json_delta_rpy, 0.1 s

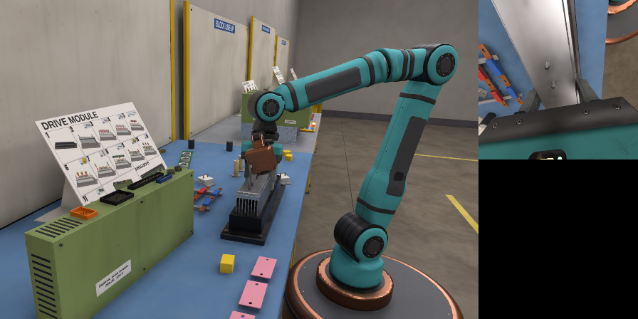R 396 187 81, 1 7 -100, -100 7 0, 60. Camera 297 1130 433, 16 -95 -28, -98 -18 4

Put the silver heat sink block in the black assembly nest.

{"arm": {"grip": 0.45}}
